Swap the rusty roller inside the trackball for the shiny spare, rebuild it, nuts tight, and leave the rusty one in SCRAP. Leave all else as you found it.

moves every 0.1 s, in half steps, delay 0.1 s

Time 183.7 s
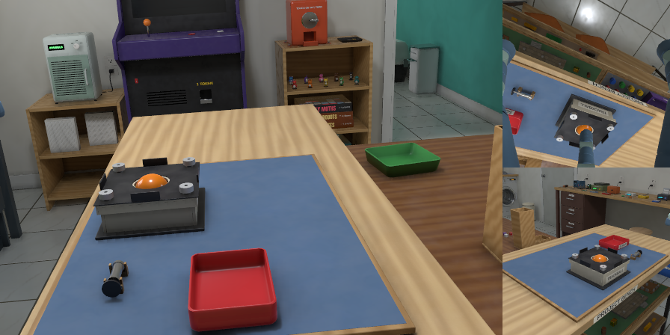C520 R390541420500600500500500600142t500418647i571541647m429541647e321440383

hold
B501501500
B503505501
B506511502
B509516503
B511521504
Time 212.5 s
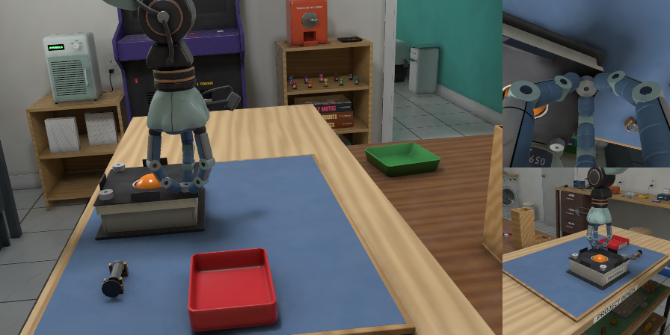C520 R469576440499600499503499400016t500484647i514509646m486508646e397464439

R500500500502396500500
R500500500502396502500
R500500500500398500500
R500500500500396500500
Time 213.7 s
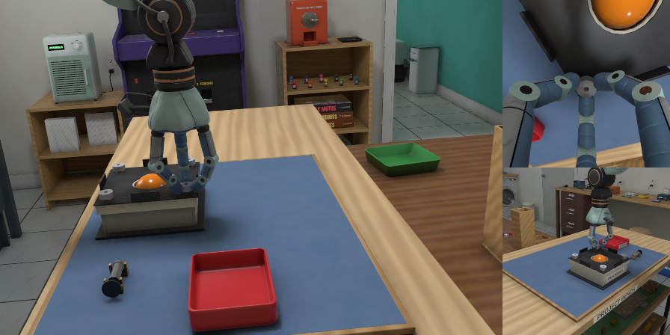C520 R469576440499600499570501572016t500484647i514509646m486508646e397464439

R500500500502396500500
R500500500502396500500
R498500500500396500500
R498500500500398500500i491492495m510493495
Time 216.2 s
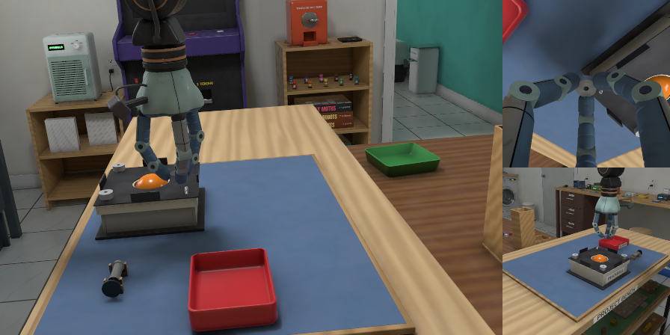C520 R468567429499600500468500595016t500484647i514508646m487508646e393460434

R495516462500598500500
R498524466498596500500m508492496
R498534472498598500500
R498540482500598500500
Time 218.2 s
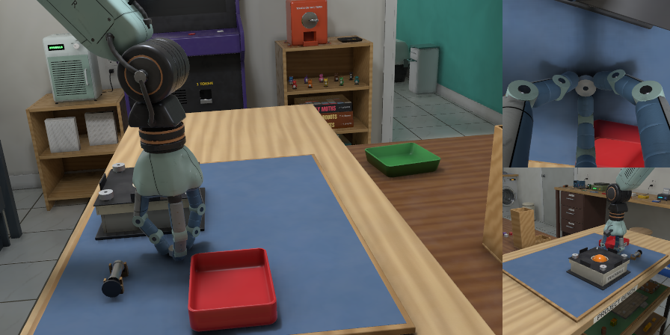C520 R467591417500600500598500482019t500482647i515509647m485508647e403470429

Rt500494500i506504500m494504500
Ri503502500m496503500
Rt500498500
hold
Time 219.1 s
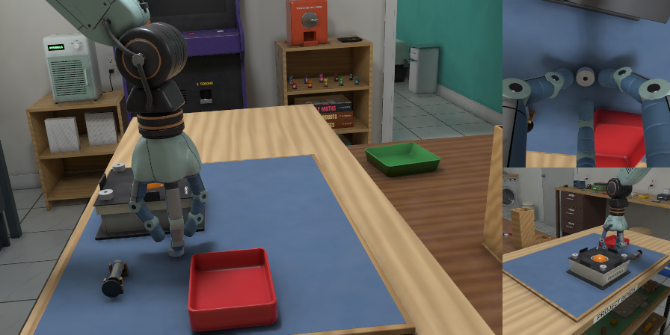C520 R467584417500600500595500470031t500476647i520511646m480511647e401468429

R493434507500600500500
R483440512500602502500
R470450520500604502500
R459464529500602500500
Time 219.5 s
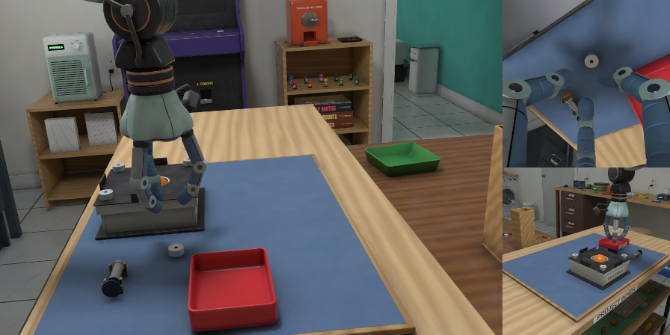C520 R464571419500600500550500413031t500476647i520511646m480511647e394461431

R450480537500604500500
R446492537500602500500
R450498537502594500500
R456500532502588502500
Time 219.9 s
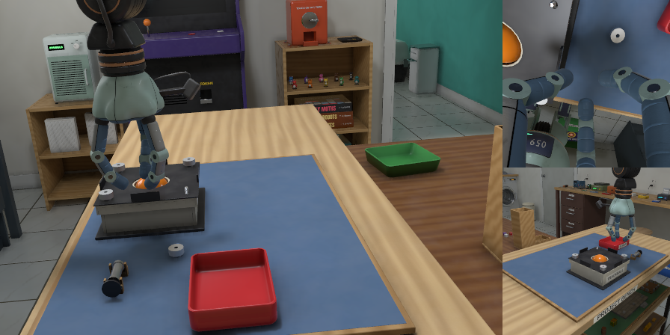C520 R453567427500600499475499403031t500476647i520511646m480511647e384454434

R463500527500574502500
R469500524500562502500
R471502522500556500500
R472504520500554500500
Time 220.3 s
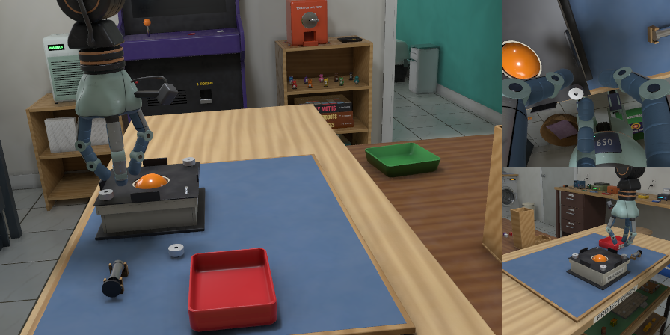C520 R445567433500600500429500429031t500476647i520511646m480511647e379450436

R472506520500554500500
R472510520500552500500
R478514515500550502500
R485518510500544502500
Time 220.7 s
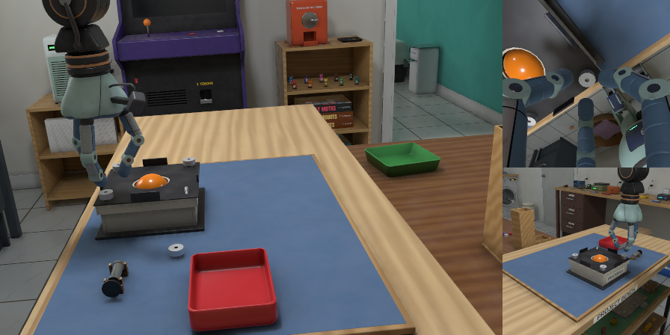C520 R439569437500600500407500463031t500476647i520511646m480511647e375448438

R493514505500526500500
R498504502
hold
R500500500500500500500
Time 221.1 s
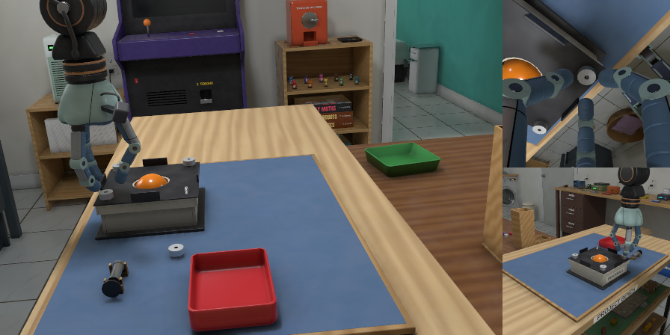C520 R438571438500600500402500478031t500476647i520511646m480511647e375448438

hold
R500502500
R502512498
R502522498
R500524498
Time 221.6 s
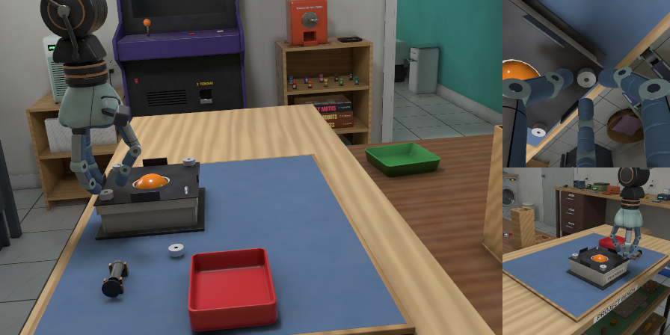C520 R438573438500600500402500479031t500476647i520511646m480511647e376449438

R500522498
R500514500
hold
hold
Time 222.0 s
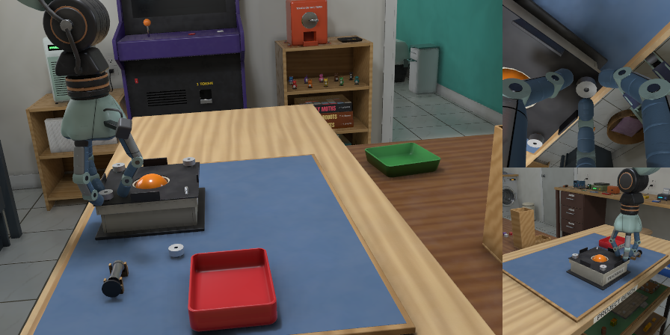C520 R438577438500600500402500479031t500476647i520511646m480511647e379450438

hold
Rt500506499i496498500m505498500
hold
Rt500506500i496498500m505498500
Rt500504500i496498500m505497500
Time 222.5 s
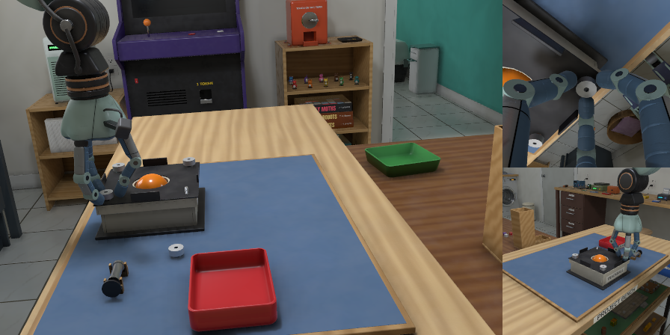C520 R438577438500600500402500479023t500481646i517510647m483510647e379450438

Rt500504500i496498500m504497500
Rt500499500i496497500m500499500
Rt500503498i497498498m504497497
Rt500508496i491495495m511494494
Rt500511495i489494493m513493493
Rt500510496
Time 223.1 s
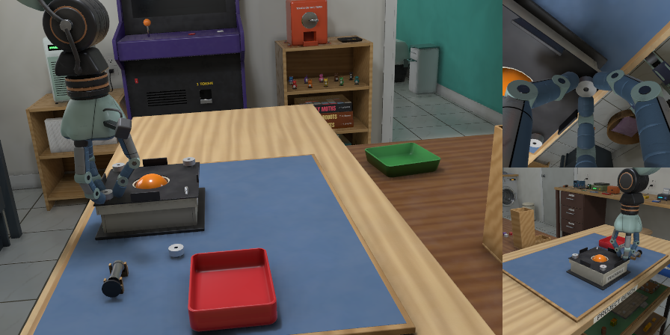C520 R438577438500600500402500479016t500484646i514508646m486508646e379450438

R500498498500476500500
R500498498500432500500
R500498500500400500500
R500498500500390500500t500510496i489492494m514494493
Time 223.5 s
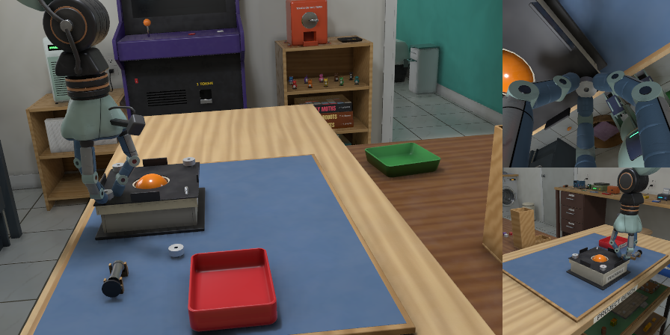C520 R438577438500600500415499448016t500484646i513509646m486507646e379450438

R500498500500390500500t500511495i487491493m516493492
R500498500502390500500t500512494i485490491m518493491
R500498498502390500500
R500498498500388500500
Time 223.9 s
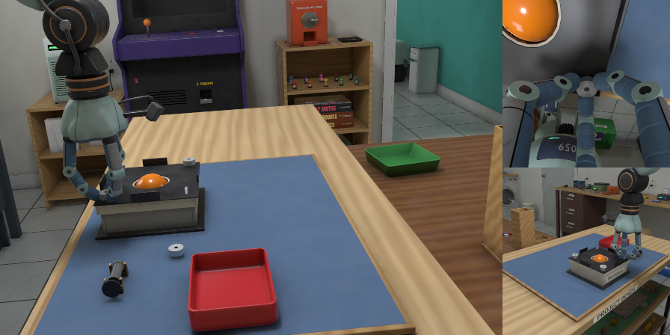C520 R438577438499600500481500402015t500485646i514508646m486507646e379450438

R500498500500388500500t500512494
R502498500500390500500
R502498500500392500500
R500498500500390498500
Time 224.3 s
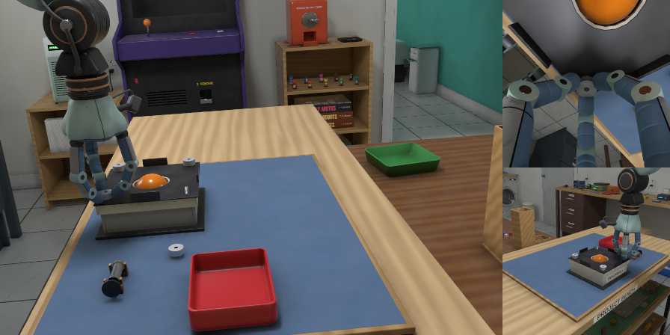C520 R438576438499600500561500420015t500484646i514508646m486507646e379450438

R500498500500390498500
R502498500500388500500
R502498500500390500500
R500498500500390500500
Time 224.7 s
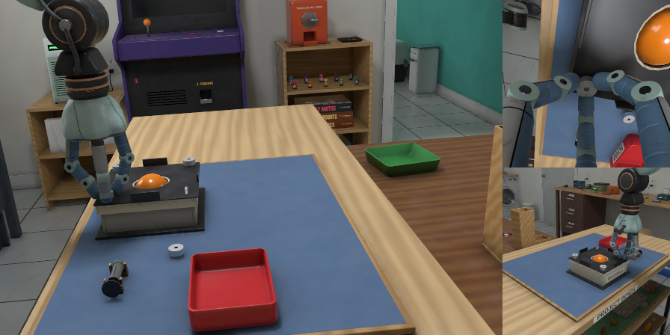C520 R438576437500600500600500491015t500484646i514508646m487507646e379450438

R500498502500390500500
R500498502500390500500
R500498500500390500500
R500498500500390500500
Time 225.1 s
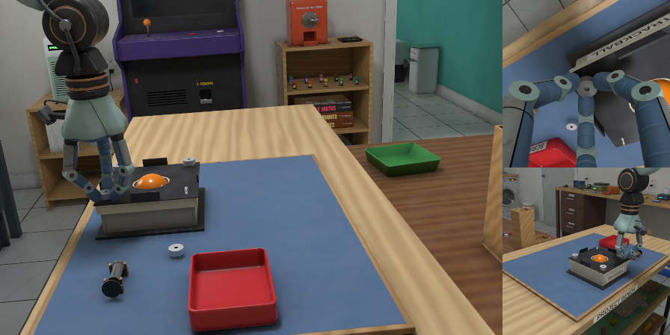C520 R438576437500600500573500568015t500485646i514508646m487507646e379450438

R500498502500390500500
R498498500500390500500
R498498500500390500500
R498498500500390500500
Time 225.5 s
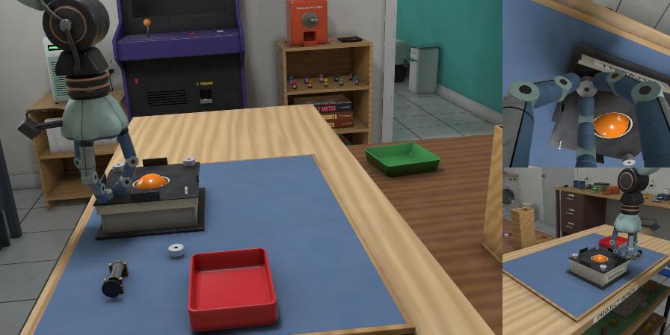C520 R438576438500600500499500600015t500485646i514508646m486508647e379450438

R498498500500388500500
R498498500500390500500
R498498500500390500500
R498498500500390500500
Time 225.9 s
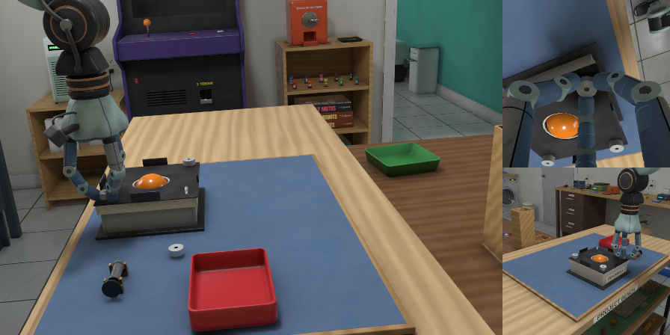C520 R438576438499600500425500566015t500485646i514508646m486508647e379450438

R498498500500414500500
R500498498500458500500
hold
hold
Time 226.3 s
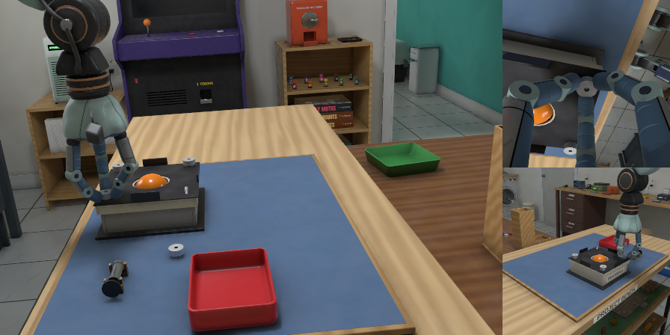C520 R438576438499600500403499523015t500485646i514508646m486508647e379450438

R498498498500502500500t500509496i489492493m514495493
R498498500500512500500t500503499i496497498m505498498
R500498500500548500500t500499500i501501500m499501500
R500498498500584500500t500497500i502502500m497501500
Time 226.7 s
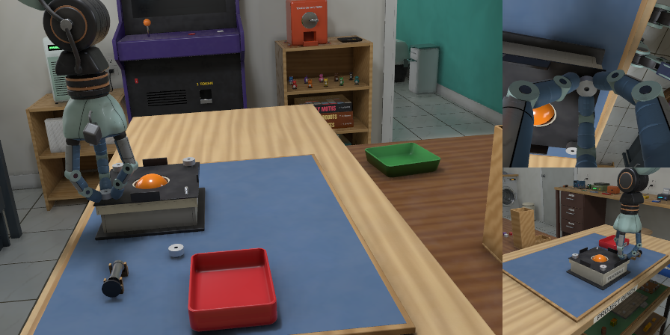C520 R438576438499600500405499531017t500484647i515508646m486508647e379450438

R500500498500600500500t500497500i502502500m496501500
R500500500500604500500
R500500500500604500500
R500500500500602500500m499501500
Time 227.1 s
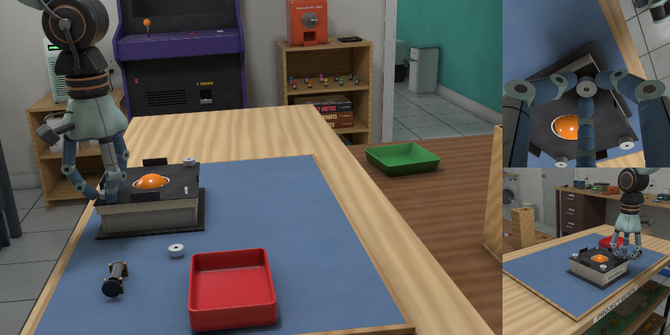C520 R438576438500600500451500587023t500480647i517510646m483510647e379450438

R500500500500602502500t500499500
R500500500500604502500
R500500500500604500500i501501500
R500500500500602500500
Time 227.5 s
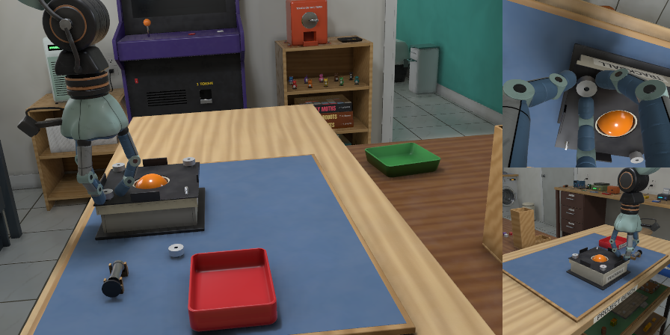C520 R438576438499600500526500596025t500480647i517510647m482510647e379450438

R500500500500604500500
R500500500500602500500
R500500500500602500500
R500500500500602502500
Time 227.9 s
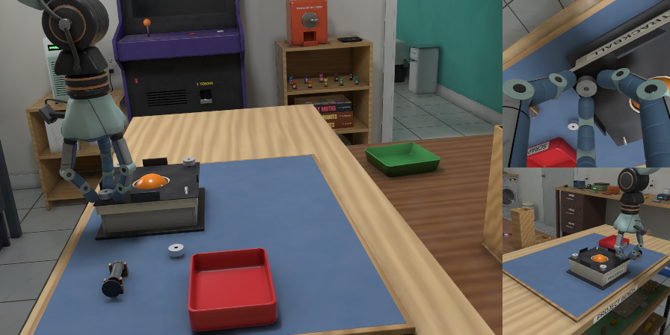C520 R438576438500600500587500549026t500479647i518511647m482510647e378450438

R500500500500602502500
R500500500500604500500
R500500500500604500500
R500500500500602500500
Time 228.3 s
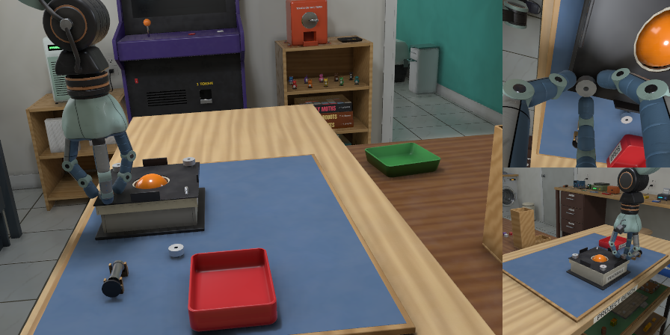C520 R438576438499600500596501474026t500479647i518511647m482510647e379450438

R500500500500602500500
R500500500500602500500
R500500500500604500500
R500500500500604500500
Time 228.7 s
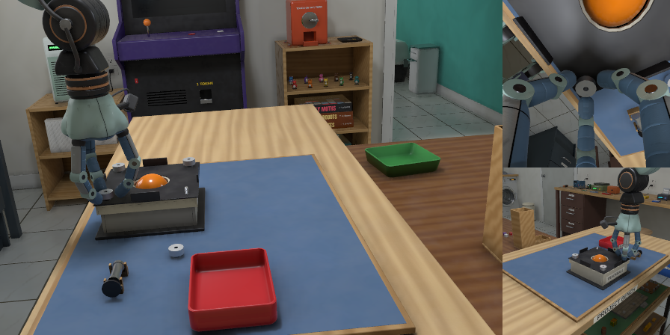C520 R438576438499600500550500414026t500479647i518511647m482510647e379450438

R500500500500604500500
R500500500500596500500
R500500500500560500500
R500500500500520500500
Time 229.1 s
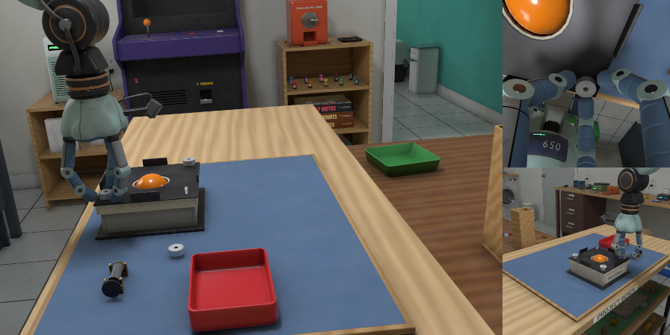C520 R438576438500600500481500402026t500479647i518511647m482510647e379450438

hold
hold
Rt500505500i496497500m505497500
hold
Rt500506500i496497500m505497500
